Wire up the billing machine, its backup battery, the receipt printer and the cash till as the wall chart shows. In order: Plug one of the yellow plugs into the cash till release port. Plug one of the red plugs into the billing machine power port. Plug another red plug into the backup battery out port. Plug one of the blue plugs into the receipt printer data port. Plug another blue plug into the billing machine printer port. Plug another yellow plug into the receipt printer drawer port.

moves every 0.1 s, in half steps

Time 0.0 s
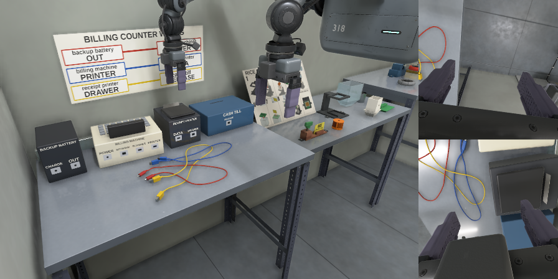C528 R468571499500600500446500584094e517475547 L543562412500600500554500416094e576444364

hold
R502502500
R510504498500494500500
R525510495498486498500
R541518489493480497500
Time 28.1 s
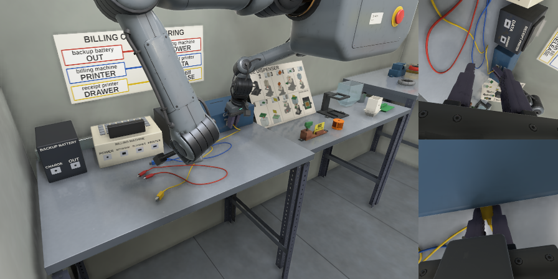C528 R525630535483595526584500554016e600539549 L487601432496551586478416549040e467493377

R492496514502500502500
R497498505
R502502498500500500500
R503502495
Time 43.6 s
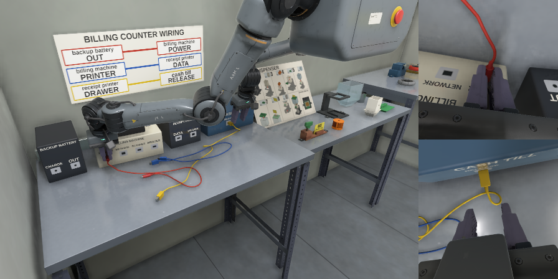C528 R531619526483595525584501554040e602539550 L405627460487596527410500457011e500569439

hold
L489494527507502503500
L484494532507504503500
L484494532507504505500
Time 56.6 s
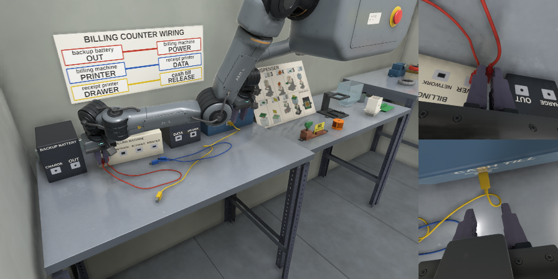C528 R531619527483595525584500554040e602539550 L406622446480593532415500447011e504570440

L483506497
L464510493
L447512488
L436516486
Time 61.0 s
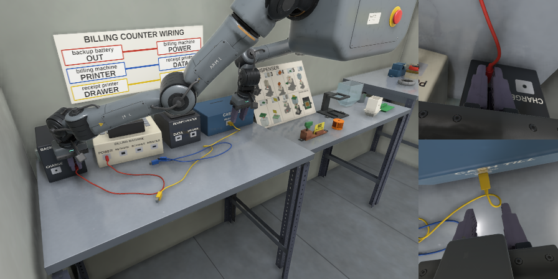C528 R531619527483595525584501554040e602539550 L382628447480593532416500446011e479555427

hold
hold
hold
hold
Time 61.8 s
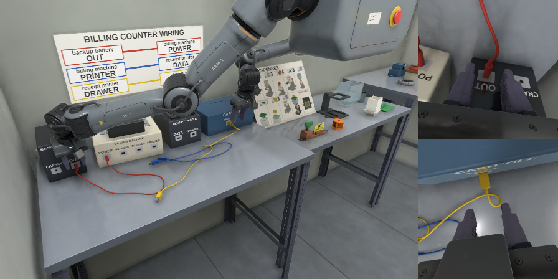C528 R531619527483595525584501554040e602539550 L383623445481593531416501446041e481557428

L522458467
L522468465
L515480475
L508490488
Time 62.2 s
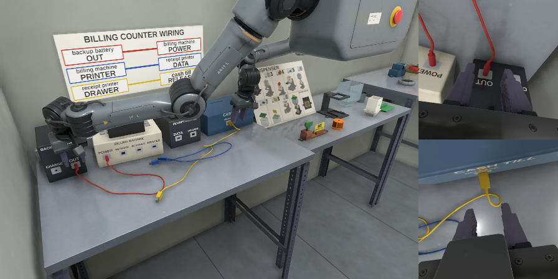C528 R531619527483595525584500554040e602539550 L387617438481593531416501446041e485560429

hold
hold
R507496507 L507486503
R515490513 L513468506
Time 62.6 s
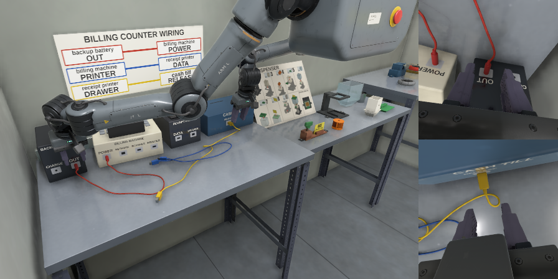C528 R532618527483595525584501554040e602539551 L388614438481593531416501446041e486561430

R523484522e516484521 L522450510
R528482527e520474529 L529434511
R533476536e533478532 L535422512
R540472541 L539418513
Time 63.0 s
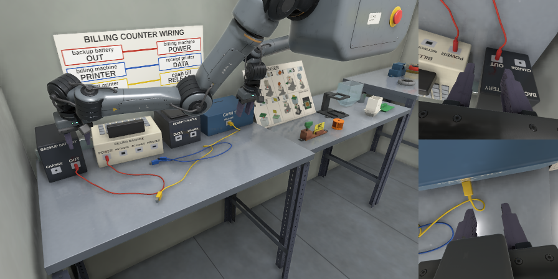C528 R538614534483595525584501554040e608535557 L395599441480593531416500446041e489561441

R542472541 L541416514
R540474539 L540414515
R533476534e535476524 L535422512
R526480528e527472523 L531432510
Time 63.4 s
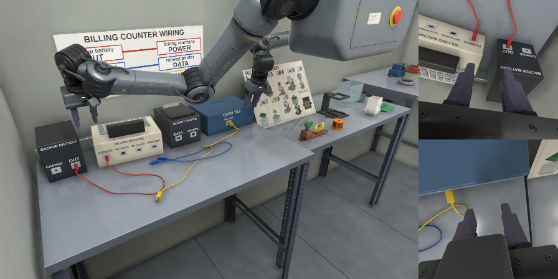C528 R547608542483595525584500554040e618531563 L403581443480593531416500446041e491558454

R520488519e518476517 L522450508
R512492512e512484510 L513468506e506498509
R505496505e505492505 L507486503502502500500e508504498
hold
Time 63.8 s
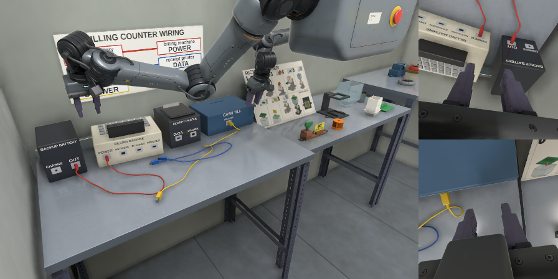C528 R549607544483595525584501554040e621527566 L406576444481593532415501447041e492557458

L500500500500500500500
hold
hold
B501500507
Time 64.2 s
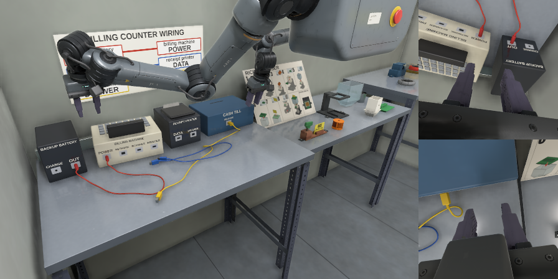C528 R549606545483595525584500554040e621527566 L406576444481593532416501446041e492557458

B501500519
R500500500 B502499532
B504499543
B505499553
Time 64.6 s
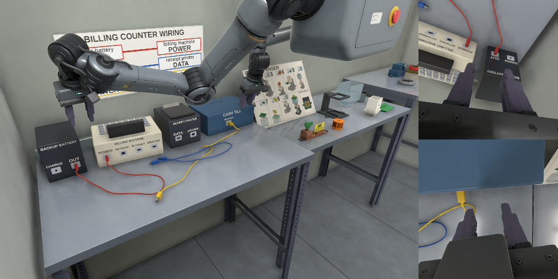C528 R539607540481595523578500563040e610527569 L407576425477593529422501437041e491557450

B505499562
B506499569
B506499573
B506499574
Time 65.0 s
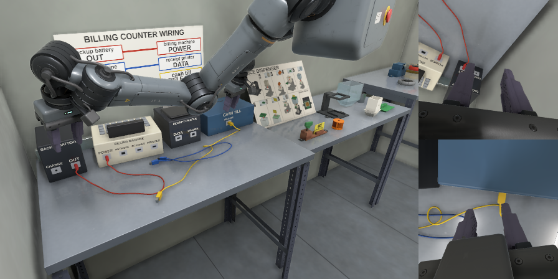C528 R519606528476595519562500578040e584527571 L415575388471593524437501422041e492557430

B506499573
L500500500 B506498570
B505498565
B505499558
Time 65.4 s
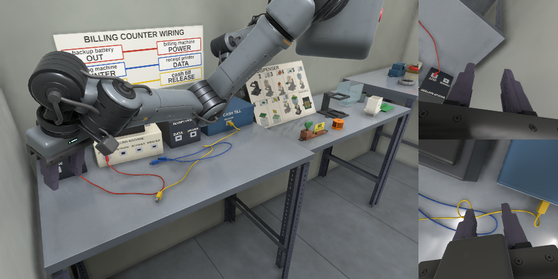C528 R503606513473595513545500589040e557527568 L431575354467593518455501411041e497557411

B504500548
B503500537
B502499525
B501499512
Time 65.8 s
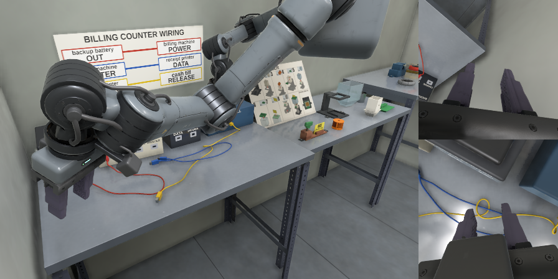C528 R497607504472595510535500594040e542527564 L441575338465593514464501407041e502557401

hold
hold
hold
hold
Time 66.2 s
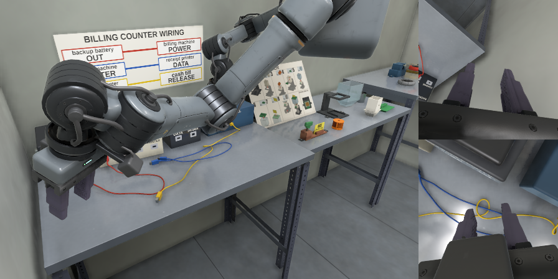C528 R497607504472595510535500594040e542527564 L441575339466593514464501407041e502557401

L493510505500506500500
L484520510497514501500
L474534516496522500500
L467542522495526502500
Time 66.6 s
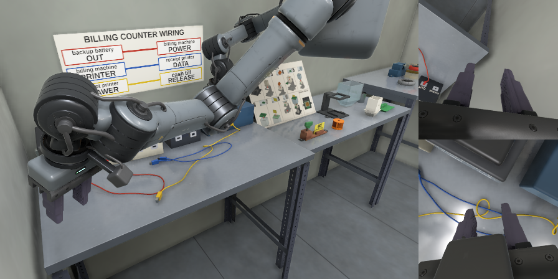C528 R497607504472595510535500594040e542527564 L437581341467593516453499412041e503557400

L466548530493532501500
L467548535493534501500
L473546542494534504500
L478542550494534504500
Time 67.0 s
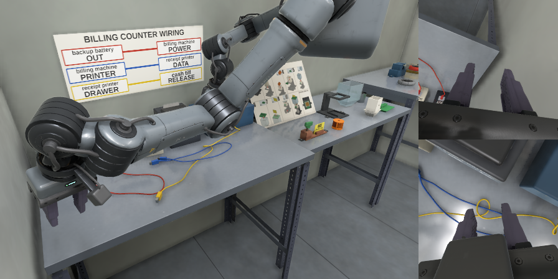C528 R497607504472595510535501594040e542527564 L430591350470594519432493427041e505559399

L484540557492534503500
L487538560492534503500
L493534565494534504500
L497532572494534504497
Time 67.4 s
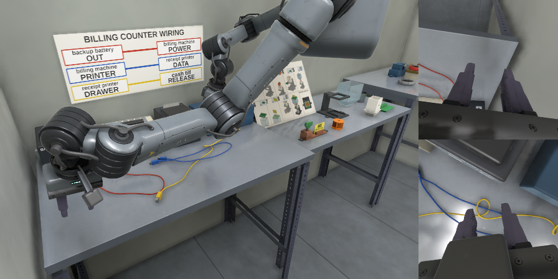C528 R497607504472595510535500594040e541527564 L428600364474594521415488448041e508562403

L499530575492534503500
L501530576492534503485
L507528579494534504500
L509526582494536504491
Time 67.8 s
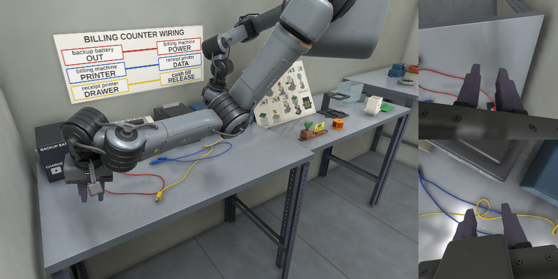C528 R497607504472595510535500594040e541527564 L429606381477595522405484473019e513565409

L510524585492534503500
L512522586492534503500
L514522587494534504500
L516522587494534504500
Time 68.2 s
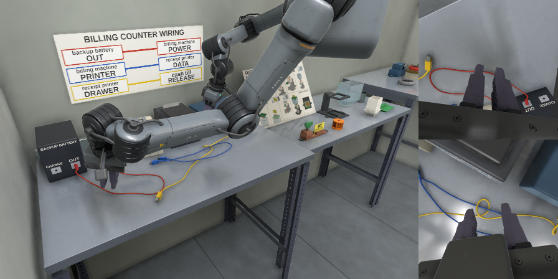C528 R497607504472595510535500594040e541527564 L432611400481596522402480500017e519568415

L517522588492534503500
L517520588492534503500
L520518587494534504500
L520518587494534504500
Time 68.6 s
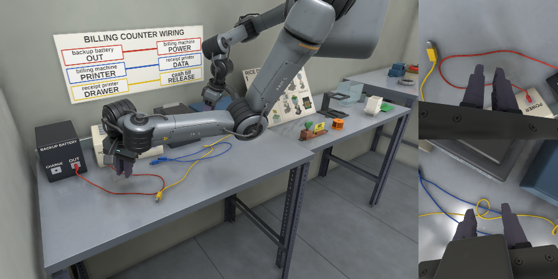C528 R497607504472595510535500594040e541527564 L436615420484596521406478527017e526570417

L518518587492534503500
L519518585492534503500
L518518582494534504500
L519520580495536502500
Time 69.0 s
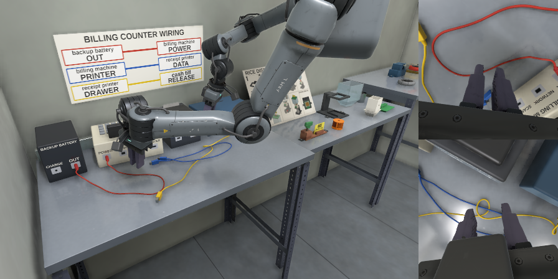C528 R497607504472595510535500594040e541527564 L440620439487597518417479552017e528572415

L516518577493534501500
L515516576494534504500
L514520571494534504500
L514520567493534501500
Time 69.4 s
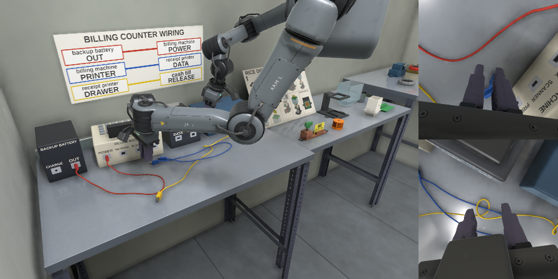C528 R497607504472595510535500594040e541527564 L444624455490598516434481573017e525571413

L512518559493532501500
L509516551495528502500
L508514535497520501500
L505508522500512500500
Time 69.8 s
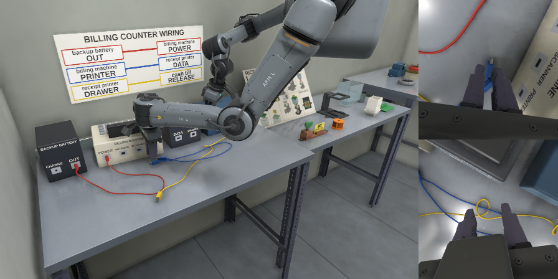C528 R497607504472595510535500594040e541527564 L446627465492599514449484584017e520568413

L503504512500506500500
hold
hold
hold
L498514504
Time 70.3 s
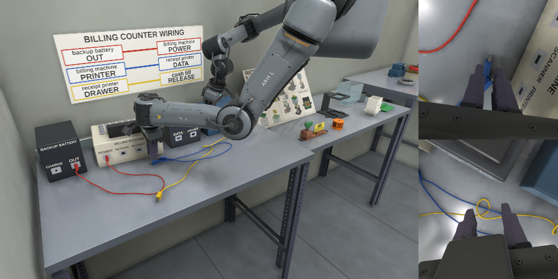C528 R497607504472595510535501594040e542527564 L446628466492599514450484585017e520568413

L497530507
L497536505
L497534501
L503530495
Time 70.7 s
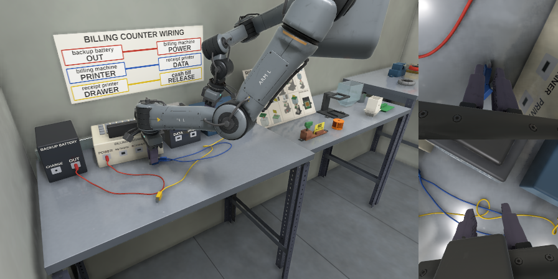C528 R497607504472595510535500594040e542527564 L445635467492599514450484585017e517567410

L509522486
L515512478
L517502470
L512486475
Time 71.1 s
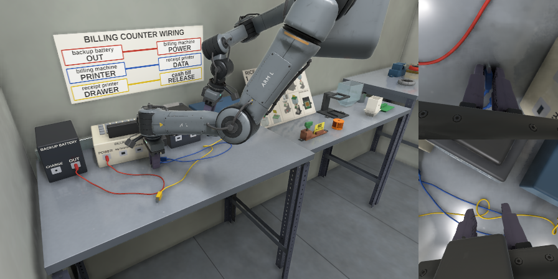C528 R497607504472595510535501594040e542527564 L448638462492599514450484585017e520569407

L507472486
L504466497502504501500
L499468506504510502500
L499478511506518501500
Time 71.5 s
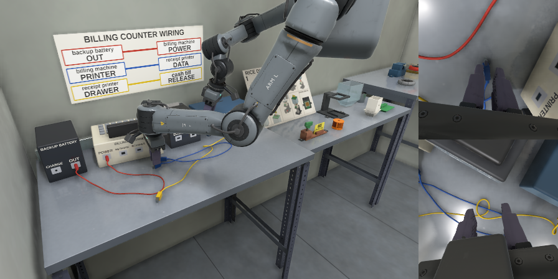C528 R497607504472595510535500594040e542527564 L449631461492598516453482587017e522570408

L499488515510526503500
L499494520512530503500
L501496521512532503500
L501496521513532502500
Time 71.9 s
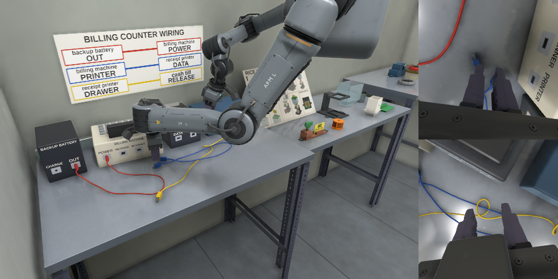C528 R497607504472595510535500594040e542527564 L449629465494597525473474593017e520569408

L500494518514532502500
L499496515512530503500
L502496514510526503500
L500496513508518502500
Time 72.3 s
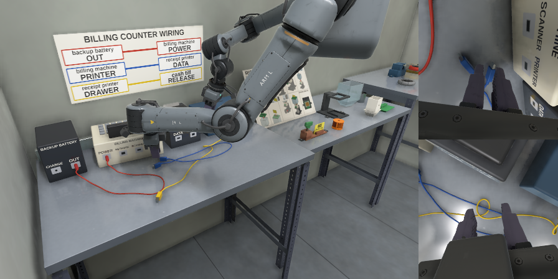C528 R497607504472595510535501594040e542527564 L449628469499594535495465594017e516567408

L501498507506512501500
L501500503
hold
hold
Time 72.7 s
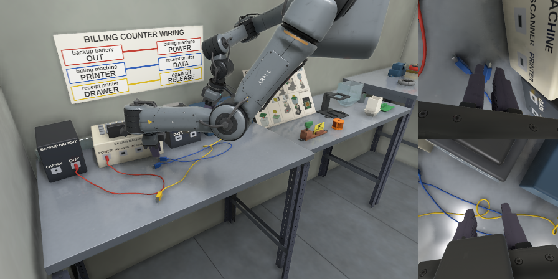C528 R497607504472595510535501594040e542527564 L449628470500593537501463593017e515566408

L500514509e505502507
L499528515
L501534516
L498530513
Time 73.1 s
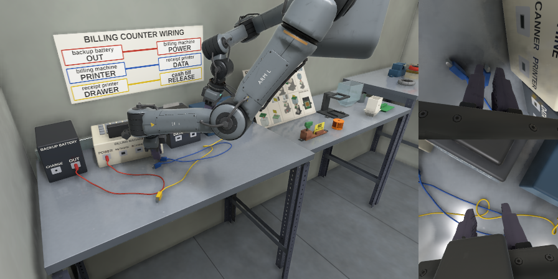C528 R497607505472595510535500594040e542527564 L449633472501593537500463593017e515566409

L497526510
L498522508
L500514504
hold
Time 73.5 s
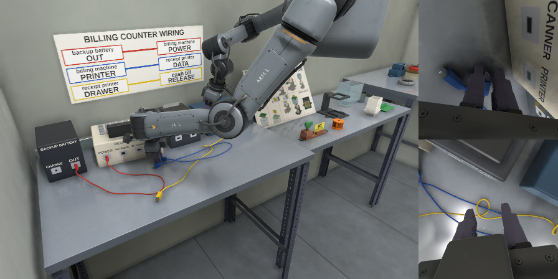C528 R497607504472595510535501594040e542527564 L449637474500593537500463593017e515565409

L502504501500500500484
hold
hold
hold
hold
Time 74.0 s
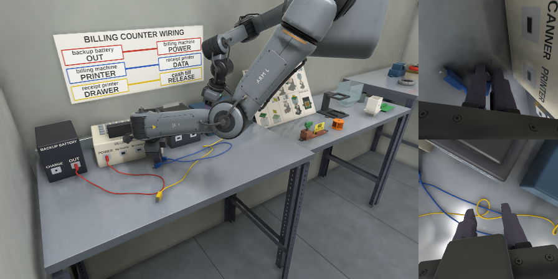C528 R497607504472595510535501594040e542527564 L449637474500593537500463593013e515566409

hold
hold
hold
L503490499
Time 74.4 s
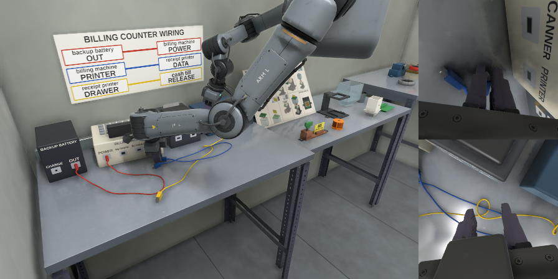C528 R497607504472595510535501594040e542527564 L449636474501593537500463593010e515565409

L504474495
L504472495
L502472496
L501482498
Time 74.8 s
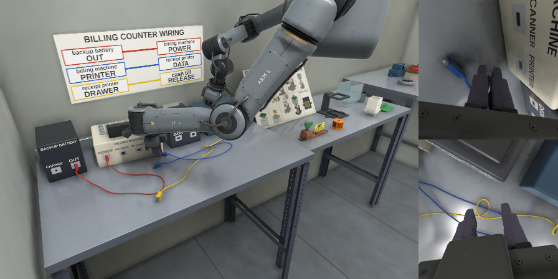C528 R497606504472595510535501594040e542527564 L450631473500593537500463593009e515566409

hold
hold
hold
R496500494496502503500 L500482500
R493500483494506508500e510516503 L502464501500504500500e501500512
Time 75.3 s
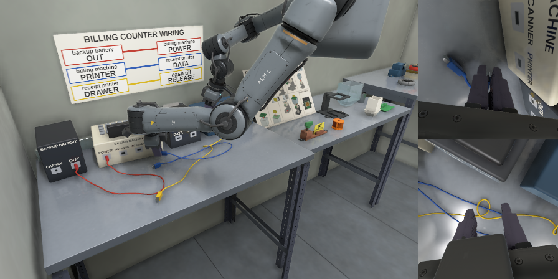C528 R496606504471595509536502593040e542527564 L450629473500593537500463593009e515566409

R489502472489510514500e517528502 L506458501504512502500e495496515
R485504466485512517500 L510458503505522503500e484490506
R487502472486510515500 L500460509506522505500e458474467
R489500477489508513500 L502480505506516501500e436460425
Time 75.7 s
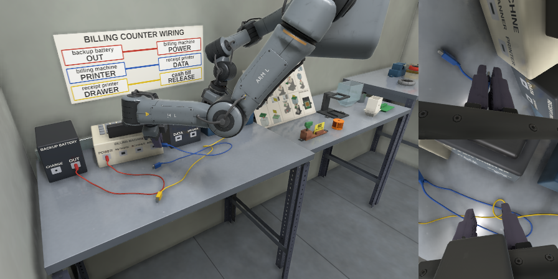C528 R494607498461592503542515590040e545532565 L451620474502592540514460591009e511563408

R489500481492508512500 L515500492504514495500e445460425
R493502481491506509500e515520501 L521504488504514495500e473476456
R493502481491506509500e521526501 L517496497505516498500e485486480
R487500472486510515500e530534503 L515490501506524501500e484486488
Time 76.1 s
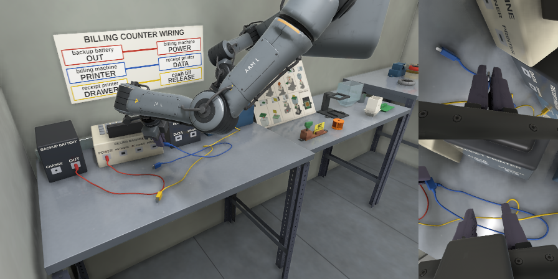C528 R492607493454589500546524586040e548537565 L454619473509590543523457587009e503558397

R482500460482514523500e536538504 L516484499508530502500e480480486
R481500456480516524500e535532506 L521484497509534500500e478478485
R481500457480516524500e523518507 L522484500511534501500e476474486
R480498459480516524500e504500502 L520484501511534501500e474472485
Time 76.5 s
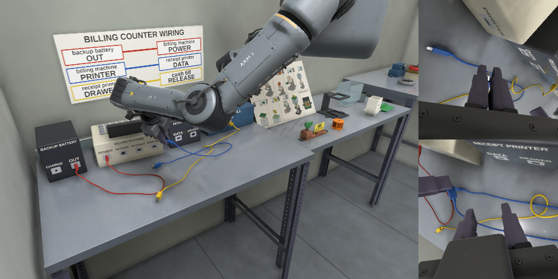C528 R487607484440580494550543575040e555543565 L458616473519587545544451576009e499553394

R481498457479516525500e476482495 L519484498511534501500e472470489
R479498456479516525500e453468482 L520484496509534500500e473470491
R480498459480516524500 L521484497509534500500e476468495
R480498459482516524500e444474451 L521486499511534501500e477468498
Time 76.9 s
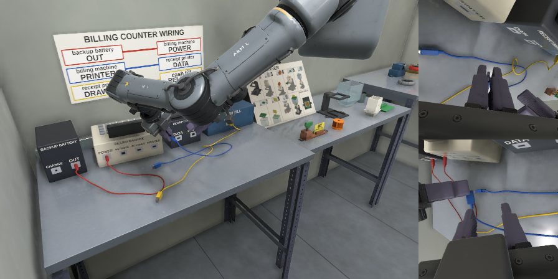C528 R483607475426567491549562561040e547538561 L463612473530584545562447558009e493546392

R482498460482516524500e451490441 L519488498510534503500e479470499
R484498464481514522500e462502440 L520490496508530502500e479474501
R485498471484512519500e474508443 L517490497507526499500e483476503
R490498480489510514500e485510453 L512492499504520500500e488482506
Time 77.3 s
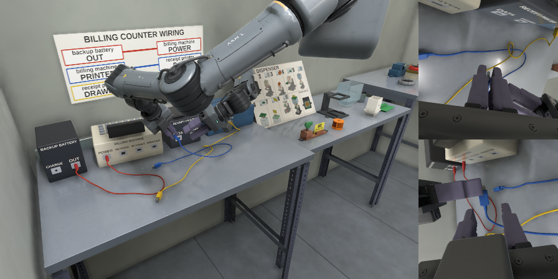C528 R479607467415553492544577547040e538538549 L467610472540581543573444538009e489540392

R494498486491506509500e491508467 L507494499504512502500e492490503
R497498492496504505500e497504483
hold
hold
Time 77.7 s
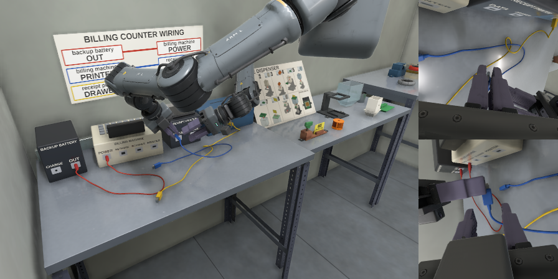C528 R479607465413549493542580542040e538540544 L468609472541581542576444533009e488539392

hold
R487508500
R474516499
R471518500
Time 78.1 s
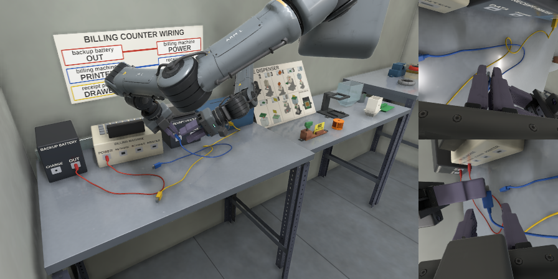C528 R476608465413549493542580542040e539541544 L468609472541581542576444534009e488539392

R474516499
R476512499499500502500
R479510497
R487506498
